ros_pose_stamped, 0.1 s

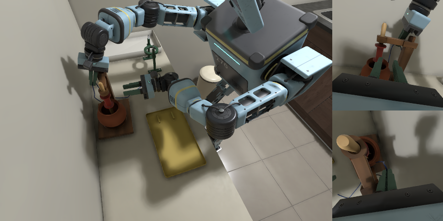R 734 -186 231, 36 4 -93, 90 -27 34, 2. L 617 -106 200, 95 -29 -6, -30 -96 -1, 29. Base. Camera 716 419 765, -30 -49 -82, -88 48 3
right_pose: {position: {x: 0.7344, y: -0.1864, z: 0.2313}, orientation: {x: 0.780, y: 0.598, z: 0.157, w: 0.095}}
right_gripper: {position: 0.0025}
left_pose: {position: {x: 0.6170, y: -0.1057, z: 0.2001}, orientation: {x: 0.721, y: -0.111, z: 0.677, w: 0.100}}
left_gripper: {position: 0.0290}
base: {forward: 0.0000, left: 0.0000, turn_left: 0.000}

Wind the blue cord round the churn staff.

right_pose: {position: {x: 0.7332, y: -0.1842, z: 0.2308}, orientation: {x: 0.781, y: 0.597, z: 0.157, w: 0.095}}
right_gripper: {position: 0.0006}
left_pose: {position: {x: 0.6444, y: -0.1303, z: 0.1964}, orientation: {x: 0.711, y: -0.098, z: 0.691, w: 0.091}}
